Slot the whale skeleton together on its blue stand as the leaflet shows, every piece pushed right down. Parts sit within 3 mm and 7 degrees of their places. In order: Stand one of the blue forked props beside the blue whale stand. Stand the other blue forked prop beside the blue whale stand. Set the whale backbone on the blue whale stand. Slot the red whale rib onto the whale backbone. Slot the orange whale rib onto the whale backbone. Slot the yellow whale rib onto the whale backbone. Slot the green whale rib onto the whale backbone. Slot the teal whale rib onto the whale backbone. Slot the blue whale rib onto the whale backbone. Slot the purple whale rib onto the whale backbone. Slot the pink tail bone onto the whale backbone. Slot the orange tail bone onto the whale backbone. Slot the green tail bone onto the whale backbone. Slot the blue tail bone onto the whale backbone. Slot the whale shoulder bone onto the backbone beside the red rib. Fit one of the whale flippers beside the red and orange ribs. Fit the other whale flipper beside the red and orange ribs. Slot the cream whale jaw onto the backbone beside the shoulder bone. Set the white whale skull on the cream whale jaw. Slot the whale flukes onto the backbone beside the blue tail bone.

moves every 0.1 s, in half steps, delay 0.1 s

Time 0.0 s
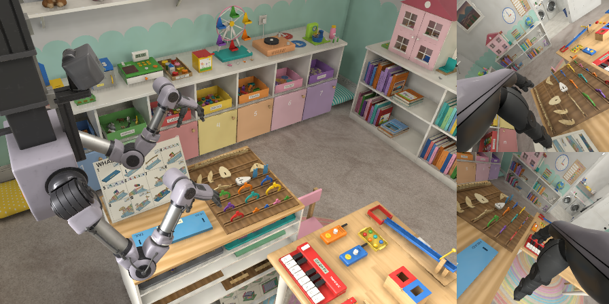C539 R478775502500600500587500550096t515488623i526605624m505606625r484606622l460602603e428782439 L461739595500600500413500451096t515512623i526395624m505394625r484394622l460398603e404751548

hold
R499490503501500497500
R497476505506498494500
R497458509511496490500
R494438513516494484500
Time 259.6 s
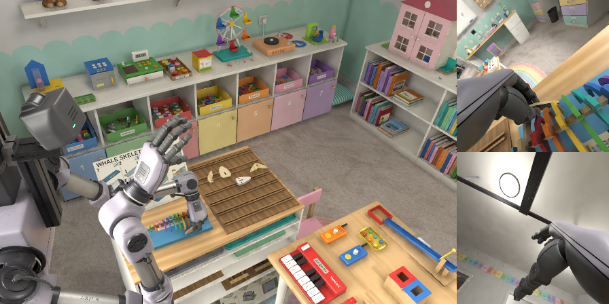C539 R475629419573496568498400497096t515488623i526605624m505606625r484606622l460602603e457733368 L468825516497600508458491590005t515464624i521444626m505443625r488458557l473461551e393764498

Lt500504500m500494499r500501505l500501504
Lm500496500r500502506l500501505
Lt500503501m500499500r500502506l500501505
L500490500r500501504l500501504
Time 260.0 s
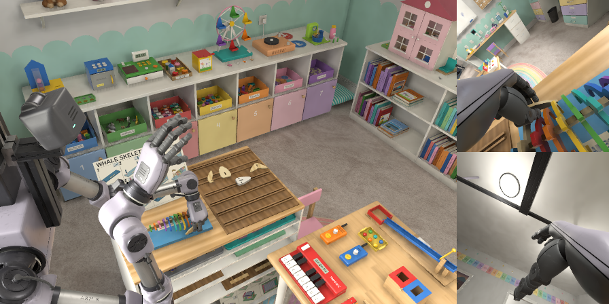C539 R475629419573496568498400497096t515488623i526605624m505606625r484606622l460602603e457733368 L468825516497600508458491590013t515466624i522439626m505438625r488459560l473462554e393764498

L500476500t500503501r500500503l500500503
L501456502498498501500l500500502
L503438501498494501500t500500499
L509442501498486501500
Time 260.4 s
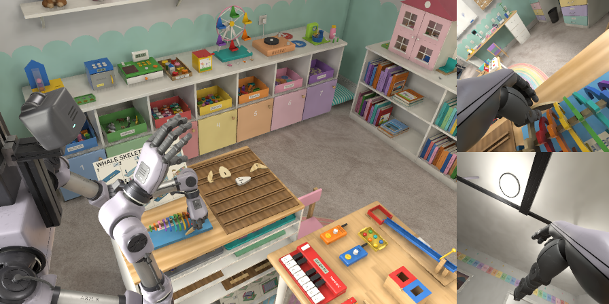C539 R475629419573496568498400497096t515488623i526605624m505606625r484606622l460602603e457733368 L468820516497600508457492590016t515469625i522438626m505438625r489460565l473462559e392764499

L515464501498474501500t500499500
L520480504496466501500
L521486506496464501500
L521486508497464499500
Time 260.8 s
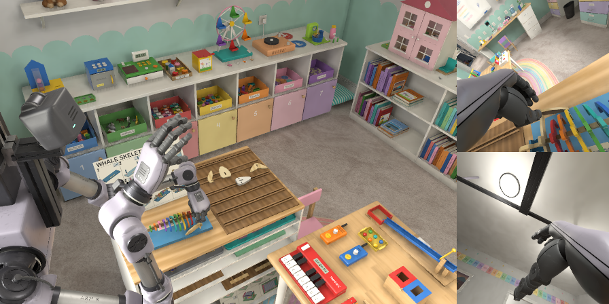C539 R475629419573496568498400497096t515488623i526605624m505606625r484606622l460602603e457733368 L471811517495600505442493581016t515469625i522438626m505438625r489460566l473462559e391764500

L519488506497462499500
L520490508498464501500
L521488508498464501500
L521488508497464499500
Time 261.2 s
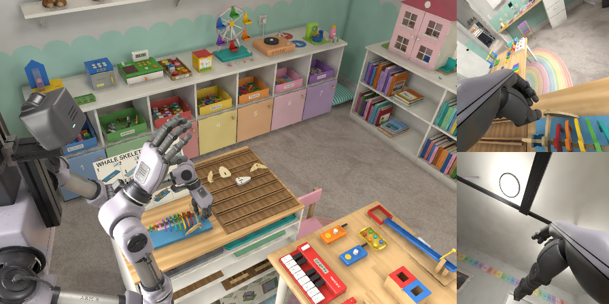C539 R475629419573496568498400497096t515488623i526605624m505606625r484606622l460602603e457733368 L476808518494600502422494562015t515468625i522438626m505438625r489460566l473462559e390765500

L518490509497464499500
L518490511497464499500
L520490508497466499500
L520492508496466499500
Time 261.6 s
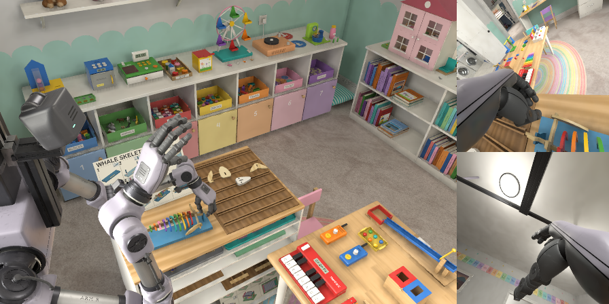C539 R475629419573496568498400497096t515488623i526605624m505606625r484606622l460602603e457733368 L480806520494600498408495538015t515468625i522438626m505438625r489460566l473462559e390766498

L518492509496464499500
L518490511497464499500
L518490511497464499500
L518490509497464499500
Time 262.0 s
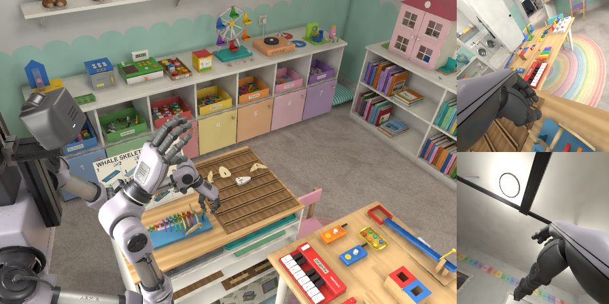C539 R475629419573496568498400497096t515488623i526605624m505606625r484606622l460602603e457733368 L484804522496600493401497512015t515468625i522438626m505438625r489460566l473462559e391766496

L516490510497464499500
L516490510497464499500
L516492512497464499500
L516492510497464499500
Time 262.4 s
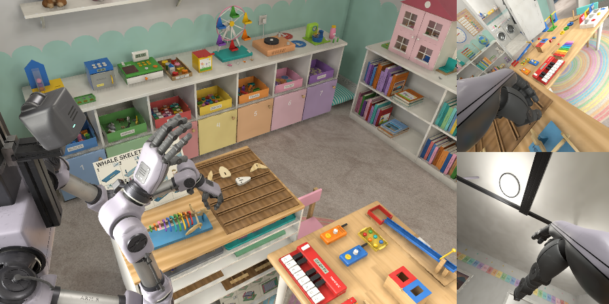C539 R475629419573496568498400497096t515488623i526605624m505606625r484606622l460602603e457733368 L488801524499599490401497485015t515468625i522438626m505438625r489460566l473462559e392766493

L516490510497464499500
L514490510496464499500
L514490510496464499500
L514490512497464499500
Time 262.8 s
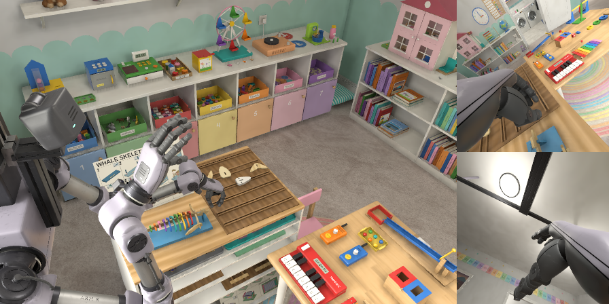C539 R475629419573496568498400497096t515488623i526605624m505606625r484606622l460602603e457733369 L492799527503599487409497459015t515468625i522438626m505438625r489460566l473462559e395766490

L516490510497464497500
L513492508497466497500
L511492507497472499500
L508494506498478501500
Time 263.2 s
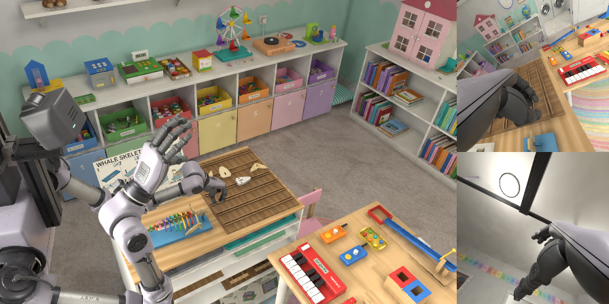C539 R475629419573496568498400497096t515488623i526605624m505606625r484606622l460602603e457733369 L495797529508599485423497436015t515468625i522438626m505438625r489460566l473462559e399764487

L508496504500484500500
L503498503500490500500
hold
hold
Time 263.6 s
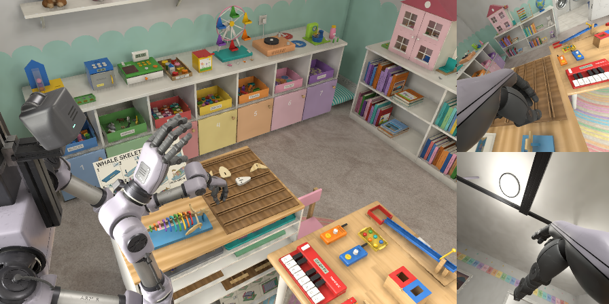C539 R475629419573496568498400497096t515488623i526605624m505606625r484606622l460602603e457733369 L496796530510598485432496426015t515468625i522438626m505438625r489460566l473462559e402763486

hold
hold
B504501504
B513503513
B525506525
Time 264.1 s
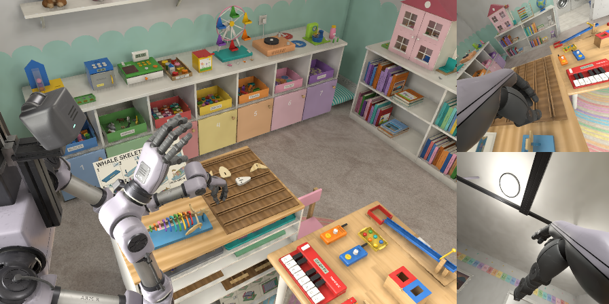C539 R475629420573497569498400497096t515488623i526605624m505606625r484606622l460602603e458733369 L496796530510598485433496426015t515468625i522438626m505438625r489460566l473462559e402763486

B537510537
B547513548
B554515556
B558516559
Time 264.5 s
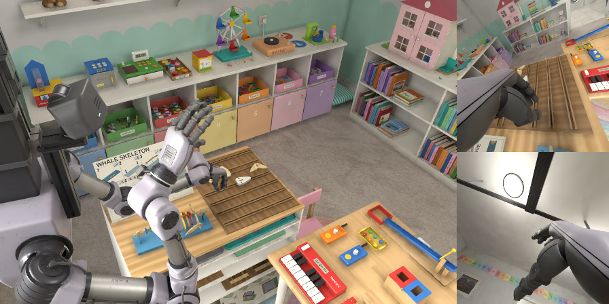C539 R487629440565496576499400497096t515488623i526605624m505606625r484606622l460602603e475733388 L496796552512598487441496419015t515468625i522438626m505438625r489460566l473462559e407763498

L500502500500500500500 B560517561
B559517561
B555516556
L497502497 B548514549
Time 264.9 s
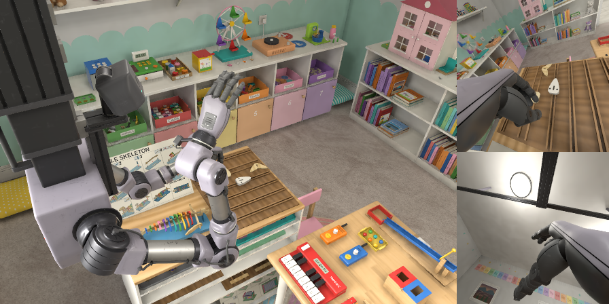C539 R503629477550496586499400496096t515488623i526605624m505606625r484606622l460602603e500733424 L492796590515598489457497410015t515468625i522438626m505438625r489460566l473462559e413763519

B539511540
B528507530
B517504518
hold
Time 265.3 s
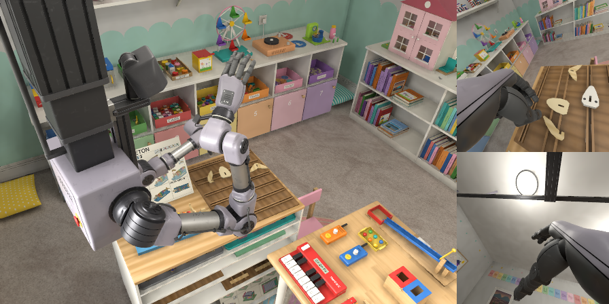C539 R509629505539496592500400496096t515488623i526605624m505606625r484606622l460602603e514733451 L484796614516598491469497405015t515468625i522438626m505438625r489460566l473462559e415763535

hold
hold
hold
hold
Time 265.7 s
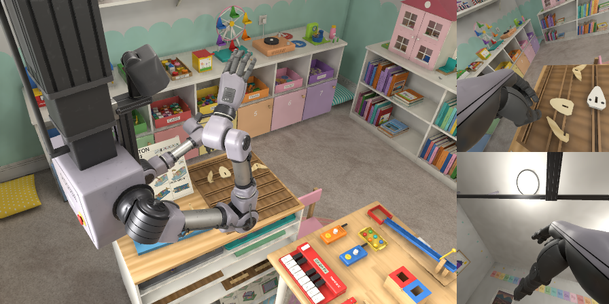C539 R509629506538496593500400496096t515488623i526605624m505606625r484606622l460602603e515733453 L482796616516598491470496405015t515468625i522438626m505438625r489460566l473462559e415763536

hold
hold
Lt500501500i500499500
Lt500508501i501491502m500506495
Lt499523502i502476503m500517480
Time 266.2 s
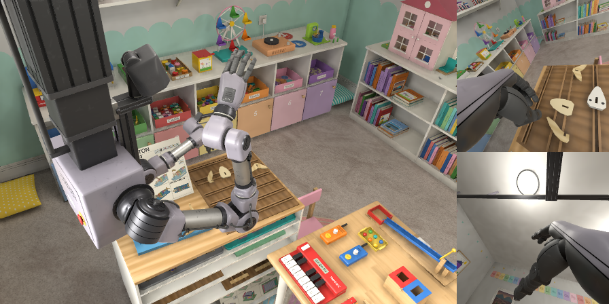C539 R509629507538496593500400496096t515488623i526605624m505606625r484606622l460602603e515733453 L483796616516598491470496405016t515469625i522437626m505438625r489460566l473462559e415763536

Lt500535500i503465500m500517464
Lt500535497i503468496m500509461
Lt501523496i502481496m500503474
hold
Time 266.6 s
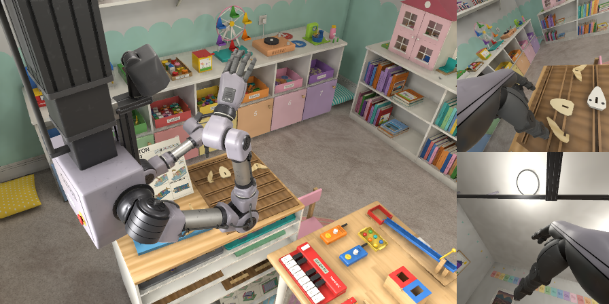C539 R509629507538496593500400496096t515488623i526605624m505606625r484606622l460602603e515733453 L483796616516598491470496405062t515505625i525400626m505456584r489460566l473462559e415763536

Lm500501494
Lm500500495
Lt500501500
hold
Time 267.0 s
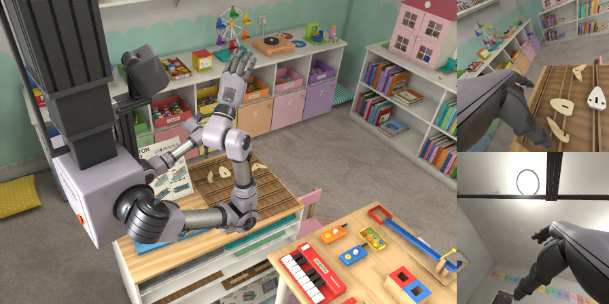C539 R509629507538496593500400496096t515488623i526605624m505606625r484606622l460602603e515733453 L483796616516598491470496405071t515512623i526395625m505457575r489460566l473462559e415763536

hold
L499514498500494500500
L499530496501488497500
L498550492501482497500
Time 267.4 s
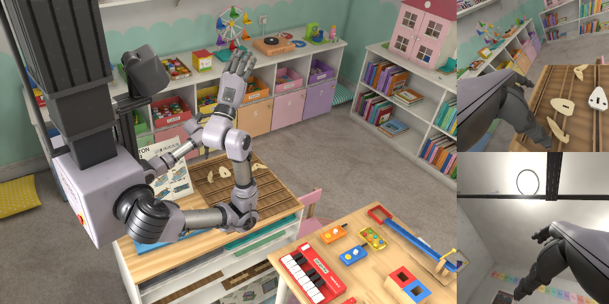C539 R509629507538496593500400496096t515488623i526605624m505606625r484606622l460602603e515733453 L483798616516598492473497404071t515512623i526395625m505457574r489460566l473462559e415763535

L494568489501474497500
L492584488501468496500
L489594485503466495500
L486586482503470495500
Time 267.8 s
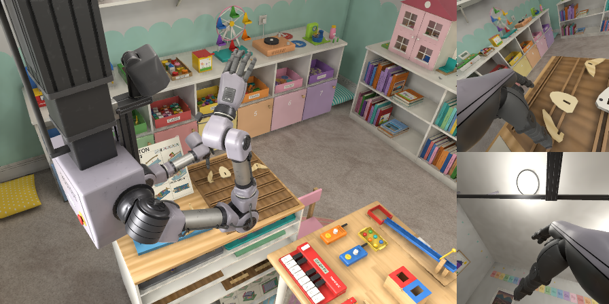C539 R509629507538496593500400496096t515488623i526605624m505606625r484606622l460602603e515733453 L481814614520598496493497400071t515512623i526395625m505457574r489460566l473462559e415766531

L486576483502474493500
L491556490503484495500
L497536497
L500518500500498500500
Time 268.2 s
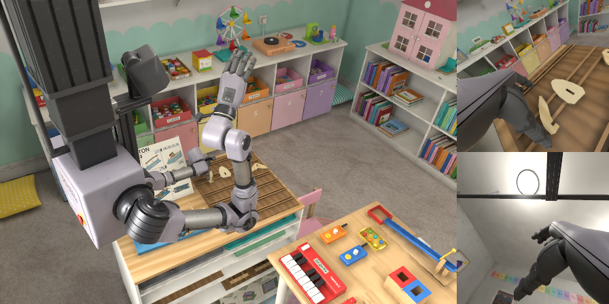C539 R509629507538496593500400496096t515488623i526605624m505606625r484606622l460602603e515733453 L479829611524597501508499400071t515512623i526395625m505457574r489460566l473462559e415767527

L500504500
hold
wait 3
L502500499
hold
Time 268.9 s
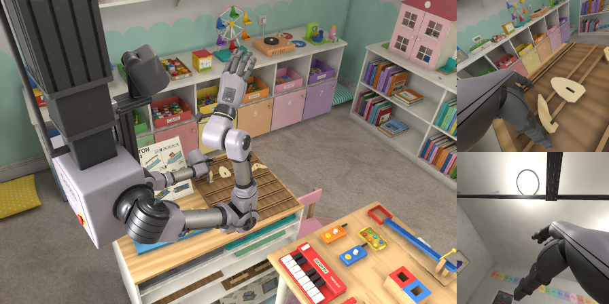C539 R509629507538496593500400496096t515488623i526605624m505606625r484606622l460602603e515733453 L479830611524597501509499400071t515512623i526395625m505457574r489460566l473462559e415767527

hold
hold
L503508495
L506516492
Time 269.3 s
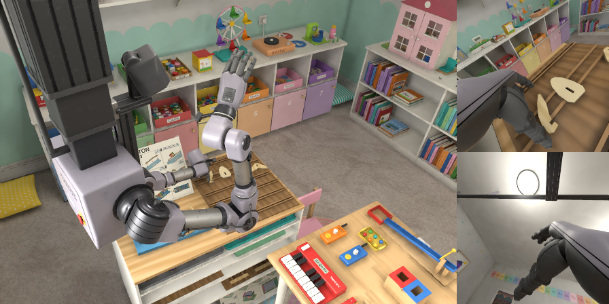C539 R509629507538496593500400496096t515488623i526605624m505606625r484606622l460602603e515733453 L479830611524597501509499400071t515512623i526395625m505457574r489460566l473462559e415767527

L507522496
L506526500
L504522501
L504518499
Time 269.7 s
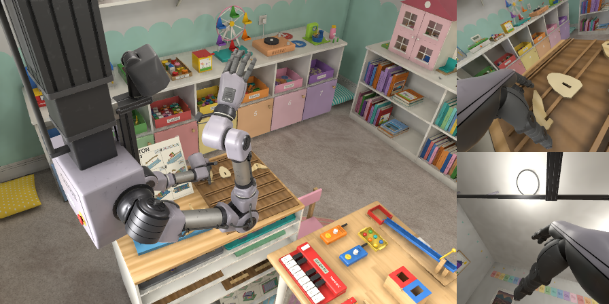C539 R509629507538496593500400496096t515488623i526605624m505606625r484606622l460602603e515733453 L481835610524597501509499400071t515512623i526395625m505457574r489460566l473462559e417766528

L502512499
hold
hold
hold
Lt500498500i500504501
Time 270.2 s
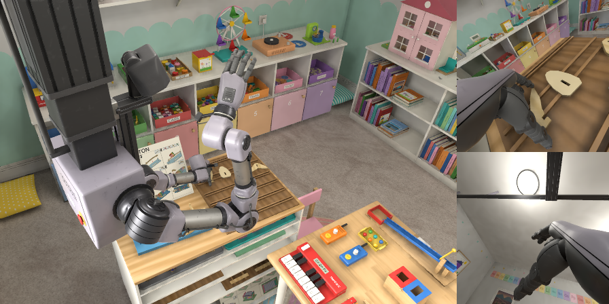C539 R509629507538496593500400496096t515488623i526605624m505606625r484606622l460602603e515733453 L481837610524597501509499400071t515512623i526395625m505457574r489460566l473462559e418765529

Lt500495501i499507501
Li499507501
Lt500494501i500505500
Lt500493501i500504500
Lt500493501i500504500
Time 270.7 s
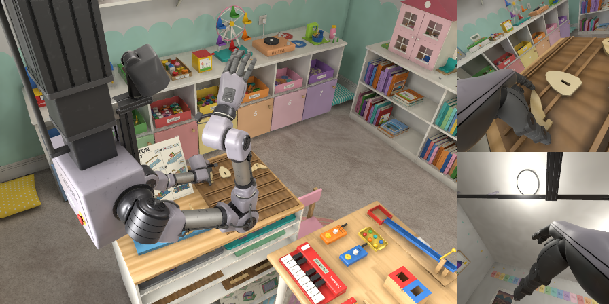C539 R509629507538496593500400496096t515488623i526605624m505606625r484606622l460602603e515733453 L481837610524597501509499400062t515507624i525403626m505457574r489460566l473462559e418765529

Lt500497501i500503501
Lt500493501i499508501m500500498r500500498l500500498
Lm500500497r500500497
Lm500500497l500500497
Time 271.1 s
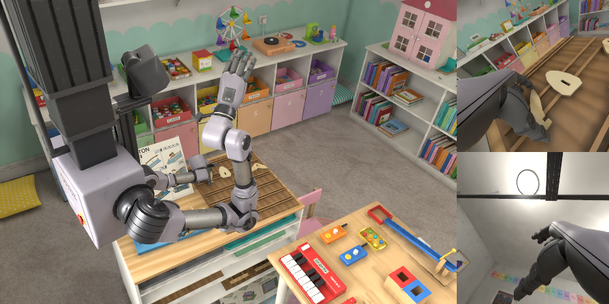C539 R509629507538496593500400496096t515488623i526605624m505606625r484606622l460602603e515733453 L481837610524597501509499400059t515505624i525404626m505457574r489460565l473462559e418765529

Lt501492501m500500497r500500497
Lm500500497r500500497l500500498
Lm500500497l500500498
L500498500m500500497r500499497l500500498
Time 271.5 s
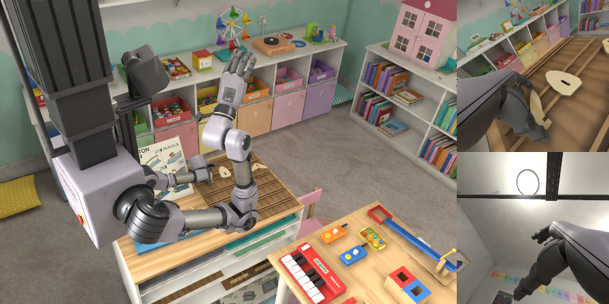C539 R509629507538496593500400496096t515488623i526605624m505606625r484606622l460602603e515733453 L481837610524597501509499400059t515504624i525405626m505457569r489460561l473462556e418765529

L500488500
L500476500m500500497l500499498
L500462500m500499498r500499499
L501452496497500499500
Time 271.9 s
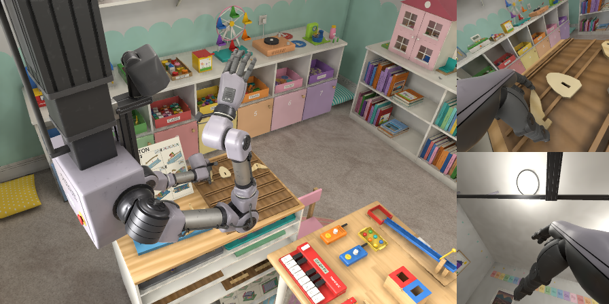C539 R509629507538496593500400496096t515488623i526605624m505606625r484606622l460602603e515733453 L481835610524597501509499400059t515504624i525404626m505457567r488459558l473462554e417766528

L503446482492494494500
L504446467484488488500
L503448457478484484500
L500450454475484483500
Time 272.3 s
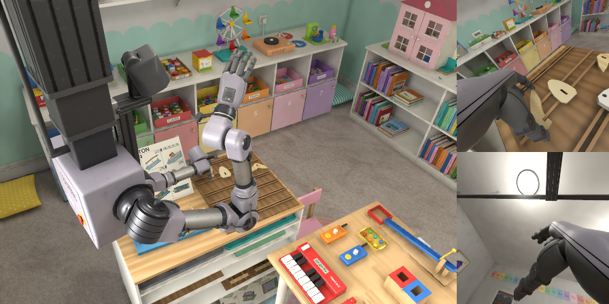C539 R509629507538496593500400496096t515488623i526605624m505606625r484606622l460602603e515733453 L481824607527596498512494401059t515504624i525404626m505456565r488458558l473461553e415768524

L492450450475484481500
L483452449475484483500
L470454447474484483500
L461456445475484481500
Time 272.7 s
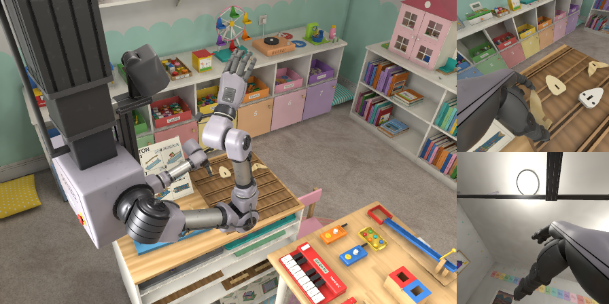C539 R509629507538496593500400496096t515488623i526605624m505606625r484606622l460602603e515733453 L481813597541590486522475406059t515504624i525404626m505456565r488458558l473461553e411772518

L454460443475484481500
L451462445475484483500
L455466452479486486500
L461470458481488487500
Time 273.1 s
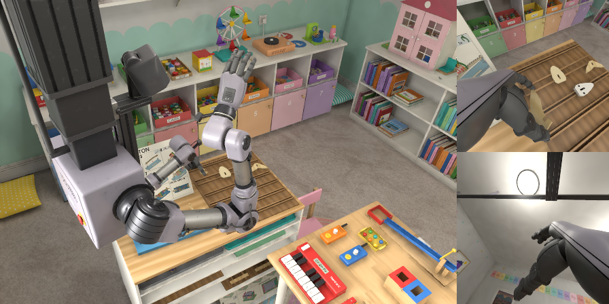C539 R509629507538496593500400496096t515488623i526605624m505606625r484606622l460602603e515733453 L472802583557579476529454416059t515504624i525404626m505456565r488458558l473461553e400776512

L471480469484492490500
L481486481489494493500
L491492492
Lt502493501i499508501l500499499
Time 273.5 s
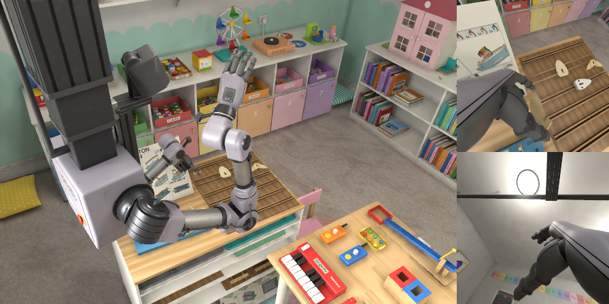C539 R509629507538496593500400496096t515488623i526605624m505606625r484606622l460602603e515733453 L465797575564571472530443424059t515504624i525404626m505456565r488458558l473461553e392778510

hold
hold
L500500500
R500492500e500492500 L500492500e501492502
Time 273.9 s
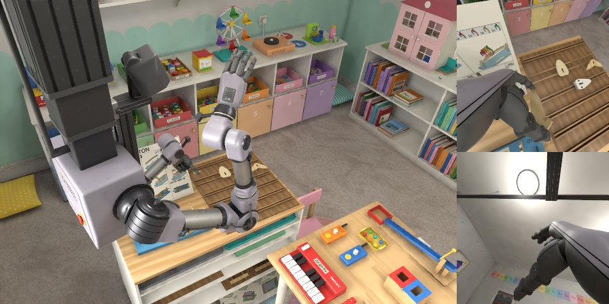C539 R509629507538496593500400496096t515488623i526605624m505606625r484606622l460602603e515733453 L465796575565571472530442424059t516504624i525405626m505456565r488458558l472461552e392778510

R500478500e500478500 L500478500e501478502
R500464500e500464500 L500464500e501464502
R500452500e503452503 L500452500e503458501
R500448500e503448503 L500450500e503458503
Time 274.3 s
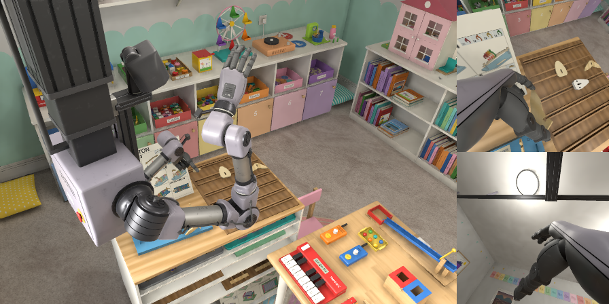C539 R509625507538496593500400496096t515488623i526605624m505606625r484606622l460602603e515728453 L465792575565571472530442424059t516504624i525405626m505456565r488458558l472460552e392774510

R500456500e501456502 L502456499e503460501
R500458500e500458500 L500458500e501460502
R500460500e500460500 L500460500t499493501e501460502
R500462500e499462498 L500462500e500460500
